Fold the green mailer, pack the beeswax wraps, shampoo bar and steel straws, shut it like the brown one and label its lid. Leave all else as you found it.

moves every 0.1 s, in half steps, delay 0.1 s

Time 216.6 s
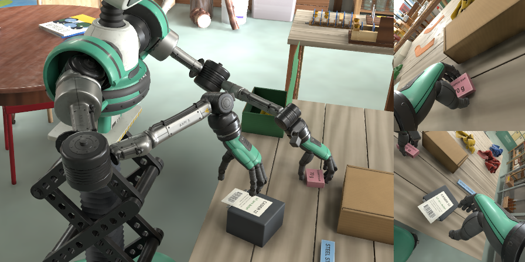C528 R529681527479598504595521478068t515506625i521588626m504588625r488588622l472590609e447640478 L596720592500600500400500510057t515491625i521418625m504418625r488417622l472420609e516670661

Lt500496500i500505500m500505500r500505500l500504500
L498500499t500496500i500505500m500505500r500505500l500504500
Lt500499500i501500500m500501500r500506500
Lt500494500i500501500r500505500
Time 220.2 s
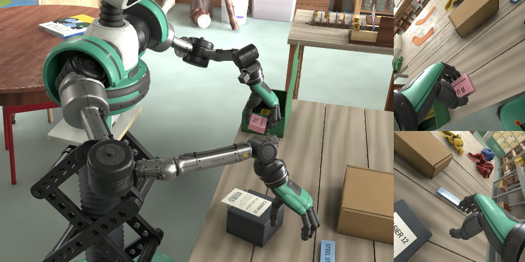C528 R562697503492600502597509477058t515510625i521583626m504584625r488584622l472586609e459648484 L553690621479598505405479522047t515486624i521424625m504424625r488424622l472427609e504662699

R583540439496500488500t500501500i500499500m500499500
R574538445495500490500i500501500
R548524464
hold
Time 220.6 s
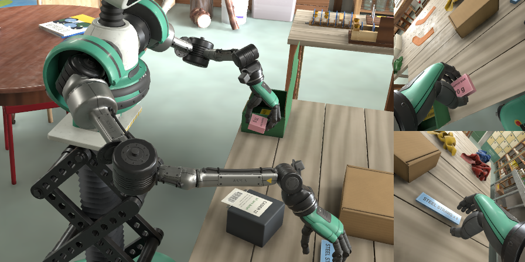C528 R579706491498600501597502477053t515513625i521581626m504581625r488582622l472585609e471651492 L553690621479598505405479522047t515486624i521424625m504424625r488424622l472427609e504662699

hold
hold
hold
hold
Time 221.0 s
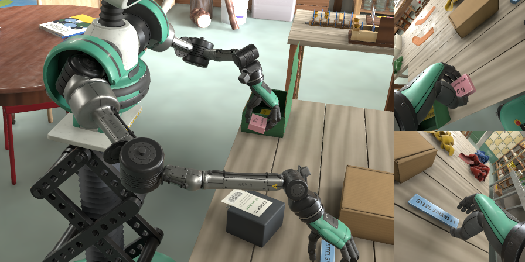C528 R582707489500600500597500476055t515512625i521582626m504582625r488582622l472585609e473651493 L553690621479598505405479522047t515486624i521424625m504424625r488424622l472427609e504662699

hold
R503498499
hold
Lt501486498l500501500
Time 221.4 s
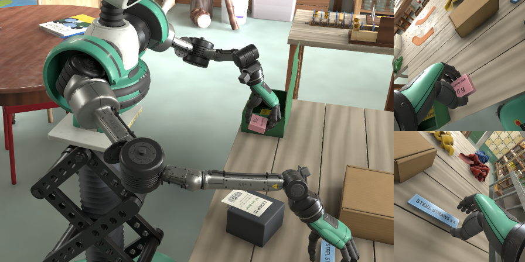C528 R582707489500600500597500476055t515512625i521582626m504582625r488582622l472585609e473651494 L553690621479598505405479522047t515486624i521424625m504424625r488424622l472427609e504662699

hold
hold
R507500526t500499500m500501500r500501500
R515500546
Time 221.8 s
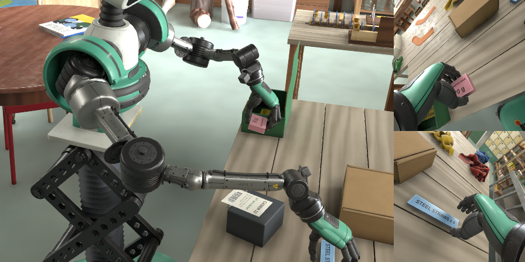C528 R582707489500600500597500476055t515512625i521582626m504582625r488582622l472585609e473651494 L553690621479598505405479522047t515486624i521424625m504424625r488424622l472428609e504662699

R511500538
R505498515
hold
hold
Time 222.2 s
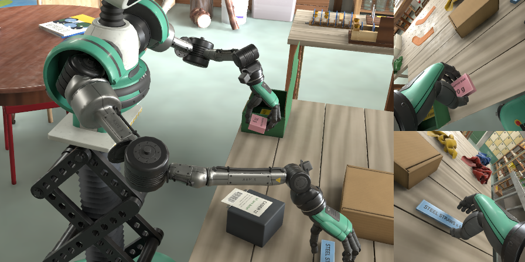C528 R584707496500600500597500476056t515512625i521582626m504582625r488583622l472585609e475652496 L553690621479598505405479522047t515486624i521424625m504424625r488424622l472428609e504662699

hold
hold
R505500527
R511500551501502498500
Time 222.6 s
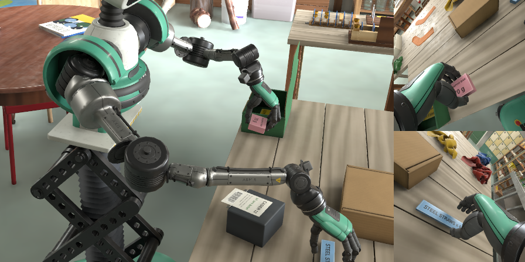C528 R584707495500600500597500476056t515512625i521582626m504582625r488583622l472585609e475652496 L553690621479598505405479522047t515486624i521424625m504424625r488424622l472428609e504662699

R510500542
R503498514500500500500
hold
hold
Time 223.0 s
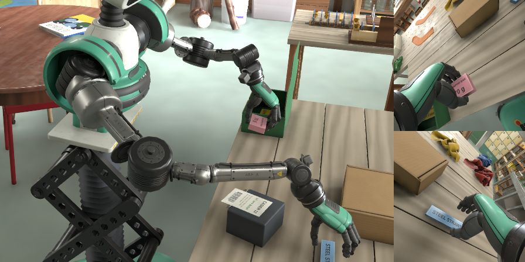C528 R586707503500600500597500476056t515512625i521582626m504582625r488583622l472584609e477653497 L553690621479598505405479522047t515486624i521424625m504424625r488424622l472428609e504662699

hold
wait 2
R499498502
hold
Lt499486498l501500500
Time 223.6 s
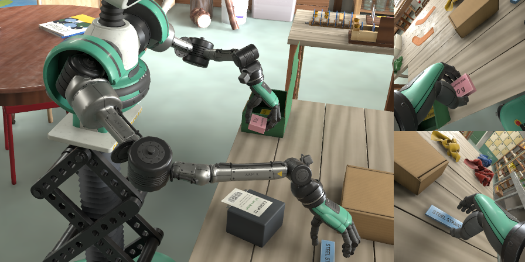C528 R586707503500600500597500476056t515512625i521582626m504582625r488583622l472584609e477653497 L553690621479598505405479522047t515486624i521424625m504424625r488424622l472428609e504662699

R498500499
hold
R500508500
R500522500
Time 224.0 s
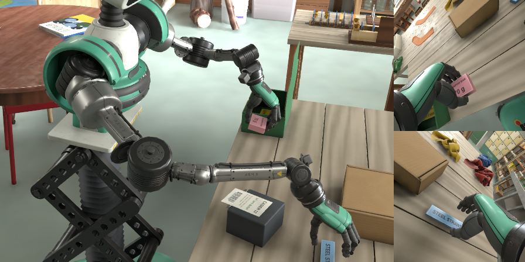C528 R585707503500600500597500476056t515512625i521582626m504582625r488583622l472584609e477653497 L553690621479598505405479522047t515486624i521424625m504424625r488424622l473427609e504662699

R498536499
R497540501
R498536499
R500530500
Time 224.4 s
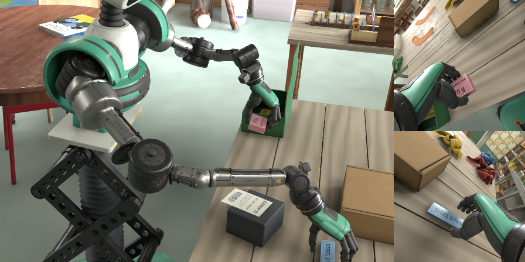C528 R585713503500600500597500476056t515512625i521582626m504582625r488583622l472584609e477655499 L553690621479598505405479522047t515486624i521424625m504424625r488424622l473427609e504662699

R498526499
R497526501
R498520499
hold
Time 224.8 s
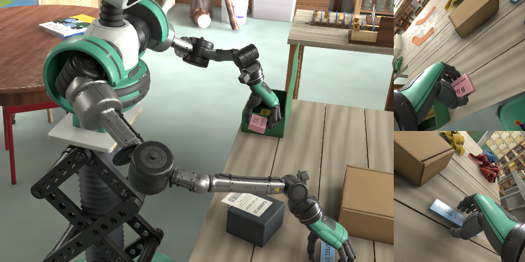C528 R585719503500600500597500476056t515512625i521582626m504582625r488583622l472584609e477657500 L553690621479598505405479522047t515486624i521424625m504424625r488424622l473427609e504662699

R500502500i500501500
Rt500502500i500497500m500497500r500497500l500498500
Rt500504500i500495500m500495500r500495500l500496500 Lm500504500l499500500
Rm500495500r500495500l500496500
Rt500505500i500495500m500495500r500495500l500496500
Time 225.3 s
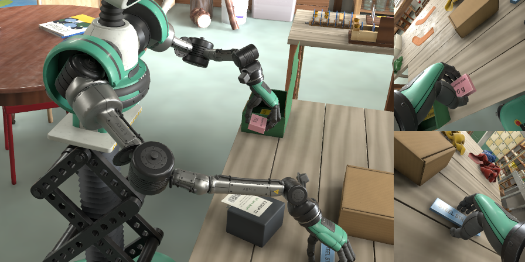C528 R585720503500600500597500476052t515513625i521580626m504580625r488580622l472582609e477658501 L553690621479598505405479522047t515486624i521424625m504424625r488424622l473427609e504662699

Ri500495500m500495500r500495500l500496500
Rt500505500i500495500m500495500r500495500l500496500
Rt500505500i500494500m500495500r500495500l500496500
Rt500505500i500494500m500495500r500495500l500495500
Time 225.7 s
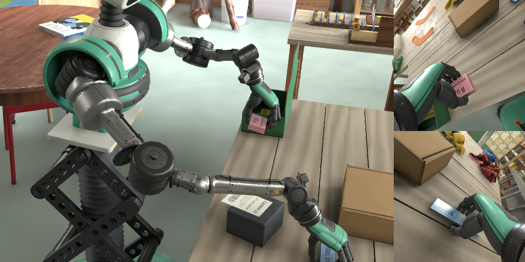C528 R585720503500600500597500476043t515516625i521575626m504573625r488574622l472577609e478658501 L553690621479598505405479522047t515486624i521424625m504424626r488424622l472427609e504662699

Rt500506500i500494500m500495500r500495500l500495500
Rt500506500i500494500m500495500r500495500l501495500
Rt500506500i500494500m500495500r500495500l501495500
Rt500502500i500493500m500500499r500495500l500495500
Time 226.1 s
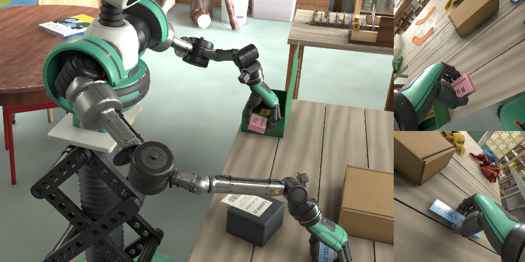C528 R585720503500600500597500476033t515521625i521568626m504568626r488568622l472571609e478658501 L553690621479598505405479522047t515486624i521424625m504424626r488424622l472427609e504662699

Rt500506499i500497499m500499499r500499500l500493500
Rt500511497i500496498m500498499r500498499
Rt501517496i500494498m500496499r500498499
Rt501517496i500492498
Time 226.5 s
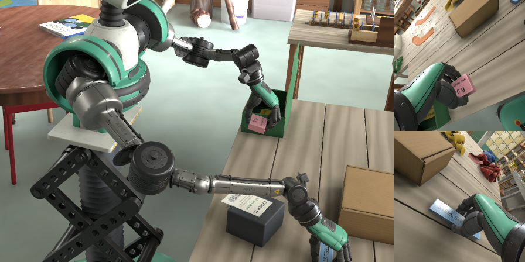C528 R585720503500600500597500476031t515521625i521567626m504567625r488566622l472563609e478658501 L553690621479598505405479522047t515486624i521424625m504424626r488424622l472427609e504662699

Rm500496499
R498494499t500515497e500492494
R497482501
R491452507
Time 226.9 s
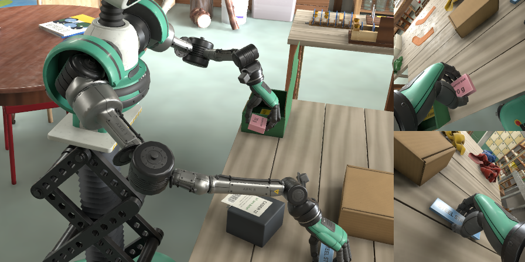C528 R585720503500600500597500476029t516523625i521567626m504567625r487566622l473562609e477657500 L553690621479598505405479522047t515486624i521424625m504424626r488424622l472427609e504662699

R479428516501500503500
R460422528502500505500
R444432541505500508500
R433444548505500510500
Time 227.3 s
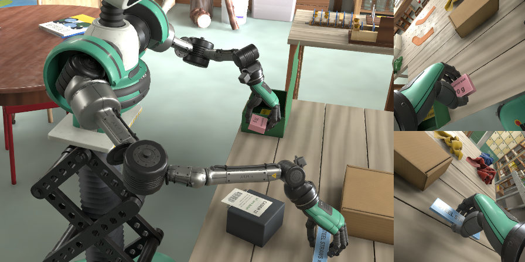C528 R581708506499600501597501476029t516523625i521567626m504567625r487566622l473562609e473653495 L553690621479598505405479522047t515486624i521424625m504424626r488424622l472427609e504662699

R429450552505500510500e465480468
R426458555503500510500e467480473
R423464557503500510500e470484478
R421472556502500511500
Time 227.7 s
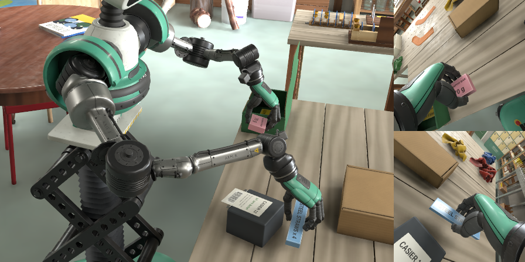C528 R566698516493600503597508476029t516523625i521567626m504567625r487566622l473562609e466650488 L553690621479598505405479522047t515486624i521424625m504424626r488424622l472427609e504662699

R421478558502498511500
R420480560502498511500t499515497
R418482559502498511500
R419482557503500510500
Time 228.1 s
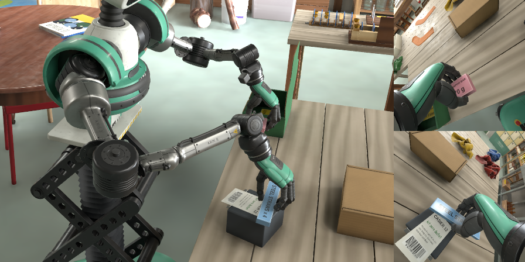C528 R549693528486599504596515477029t516523625i521567626m504567625r487566622l473562609e460648485 L553690621479598505405479522047t515486624i521424625m504424626r488424622l472427609e504662699

R424484555503500510500
R451490535
R482496515
hold
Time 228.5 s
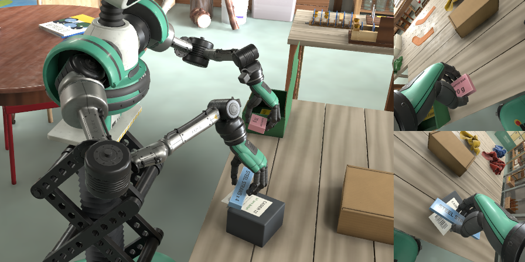C528 R534690538481598505595520477029t515523625i521567626m504567625r487566622l473562609e457648483 L553690621479598505405479522047t515486624i521424625m504424626r488424622l472427609e504662699

R502500501501498503500
hold
hold
hold
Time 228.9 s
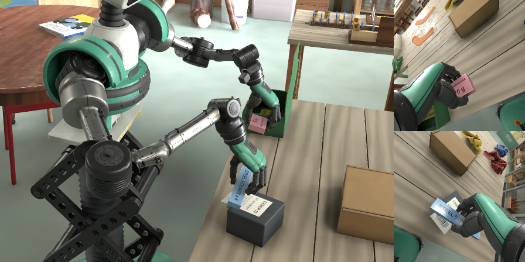C528 R534690539479598505595521478029t515523625i521567626m504567625r487566622l473562609e457648483 L553690621479598505405479522047t515486624i521424625m504424626r488424622l472427609e504662699

B500503500
B499509499
B499516499
B499523499
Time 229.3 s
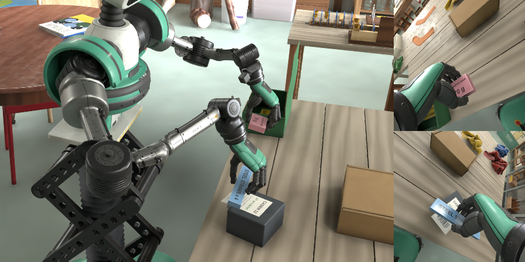C528 R534690540480598506595521478029t515523625i521567626m504567625r487566622l473562609e457648485 L553690623479598505405479522047t515486624i521424625m504424626r488424622l472427609e505662700

B498529499
Rt498515497m501495499 B498535498
B498540497
B498545497
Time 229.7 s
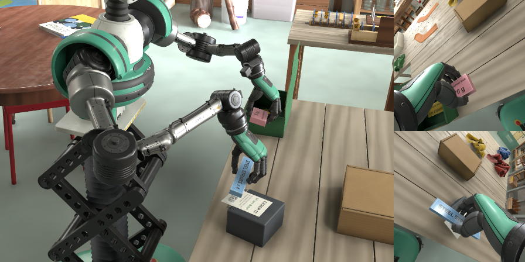C528 R536690553480598505595521477029t515522625i521566626m504566625r487566622l473562609e459648496 L556690636479598505405479523047t515486624i521424625m504424626r488424622l472427609e507662712

B497549497
B496553497
B496556497
B497559497
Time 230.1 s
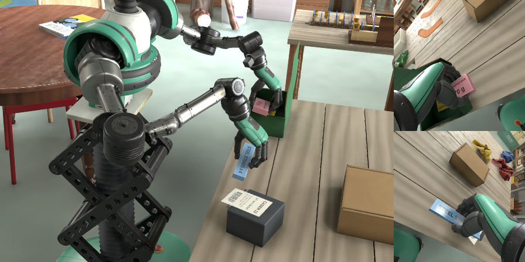C528 R539690573480598506595521476029t514522625i521566626m505566625r487566622l473562609e461648516 L560690655479598505405479524047t515486624i521424625m504424626r488424622l472427609e511662731

B497561496
Lm501505498 B496562496
B496562496
Rt500515497m500495498r501497499 B496562497
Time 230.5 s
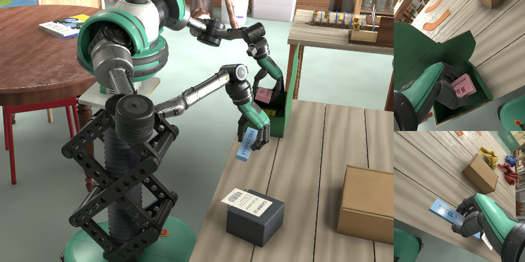C528 R543690598480598506595521475029t514522625i521566626m505566625r487566622l473562609e464648541 L565690680479598505405479525047t515486624i521424625m504424625r488424622l472427609e517662756

B497561497
B497559497
B497556496
B496553497
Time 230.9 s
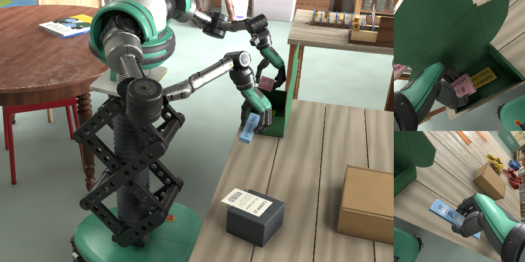C528 R548690622480598506594521474029t515522625i521566626m504566625r488566622l473562609e468648566 L570690704479598505406479526047t515486624i521424625m505424625r488424622l472427609e523662780

B497549497
B497545498
B498540498
B498535498
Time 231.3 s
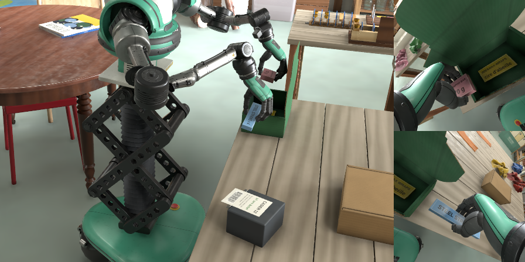C528 R551690641480598506594521474029t515522625i521566626m504566625r488566622l473562609e472648587 L574690723480598505406479526047t515486624i521424625m505424625r488424622l472427609e528662800

B498529498
Rt501515496i499493498 B498523498
B499516499
B500510499
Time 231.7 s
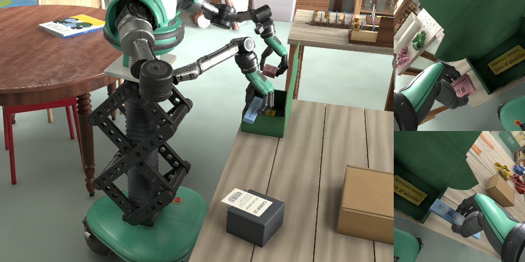C528 R553690652480598506594521473029t515522625i521566625m504566625r488566622l473562609e474648599 L576690734480598506406479527047t515486624i521424625m505424625r488424622l472427609e531662813

hold
hold
hold
hold
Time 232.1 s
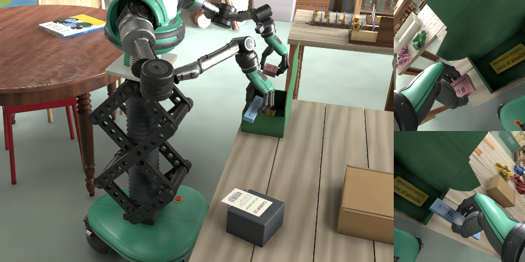C528 R554690653480598506594521473029t515522624i520566625m504566625r488566622l473562609e474648602 L577690735480598506406479527047t515486624i521424625m505424625r488424622l472427609e532662815

hold
Lt501486498m500504499l501501500
hold
hold
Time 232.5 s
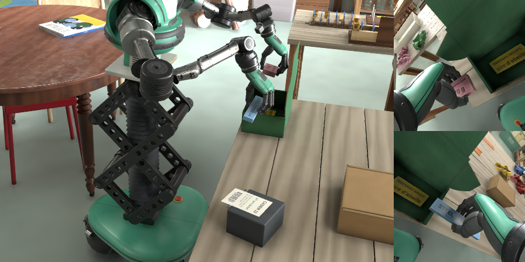C528 R553690653480598506594521473029t515522624i520566625m504566625r488566622l473562609e474648602 L577690735480598506406479527047t515486624i521424625m505424625r488424622l472428609e532662815

L490498458498500493500
L482502416499500487500
L475512397498502482500
L471524400499502480500
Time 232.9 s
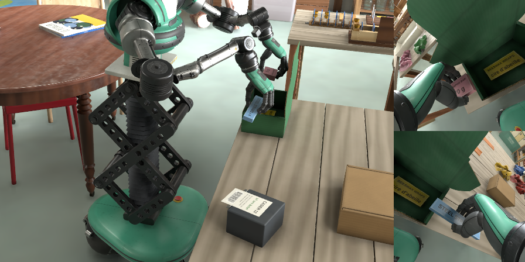C528 R553690653480598506594521473029t515522624i520566625m504566625r488566622l473562609e474648602 L575690724486599505405485527047t516486624i521424625m505424625r488424622l473428609e535665809

L473530402496502482500
L478528404496500483500
L490514402494500487500
L500504404494498493500e515506420
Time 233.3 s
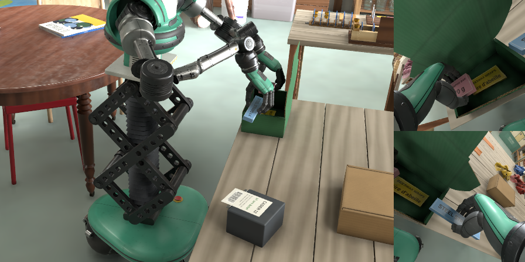C528 R553690653480598506594521473029t515522624i520566625m504566625r488566622l473562609e474648602 L570696703498600503404497528047t516486624i521424625m505424625r488424622l473428609e537671793

L504522433494498498500
L504550467
L501570492
Rt499515497i500493498 L500570500t499486498l499500500
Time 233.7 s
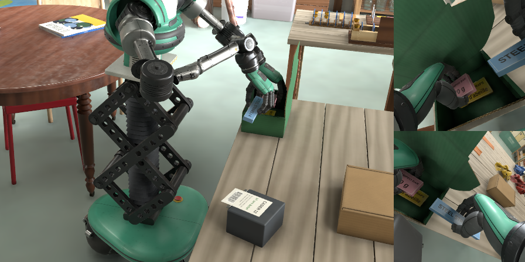C528 R553690653480598506594521473029t515522624i520566625m504566625r488566622l473562609e474648602 L571703691500600501404500527047t516486624i521424625m505424625r488424622l473428609e538674781

L499560502
L497546501t499490499i500505499m500503499r500502500
L497526501t500497500i500502500m500501500r500501500
Lt500501500i500499500m500499500r500499500l501500500
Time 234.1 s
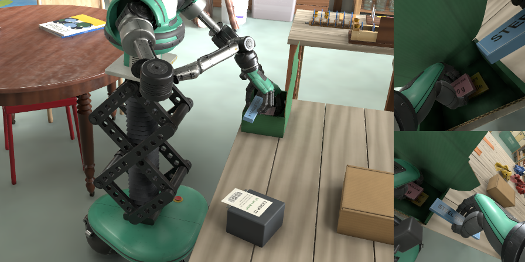C528 R553690653480598506594521473029t515522624i521566625m504566625r488566622l473562609e474648602 L571715691500600500404500527047t515486624i521424625m505424625r488424622l472428609e534677782

Lt500501500i500499500r500498500l501498500
Lt500501500i500498500m500498500r500498500l501497500
Lt500502500i500498500m500497500r500497500l500497500
Lt500505500i500494500m500494500r500493500l500493500
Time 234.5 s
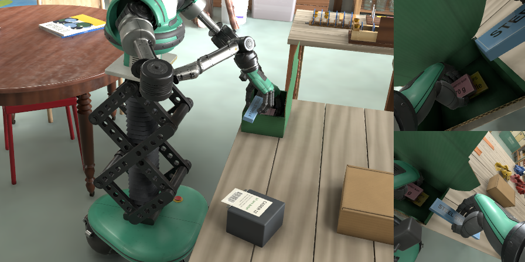C528 R553690653480598506594521473029t515522624i521566625m504566625r488566622l473562609e474648602 L571716691500600500404500527052t515489624i521422625m505422625r488422622l473425609e534678782

Li500493500m500493500r500492500l500490500
Lt500502500
hold
L500496500l500497500
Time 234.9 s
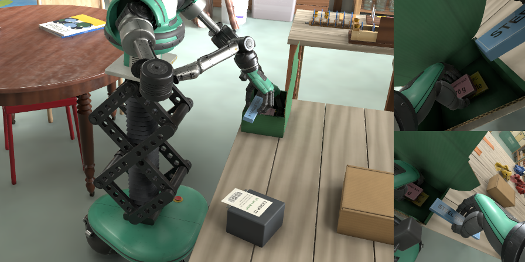C528 R553690653480598506594521473029t515522624i521566625m504566625r488566622l473562609e474648602 L571715691500600500404500527063t515493624i521415625m504415625r488414622l473415609e534678782

L500484500t500499500l500497500
R499492504m500494497r500498499 L500468500
R499462519500498496500 L500438500e518480496
R499434532500500494500 L500416504e525474496
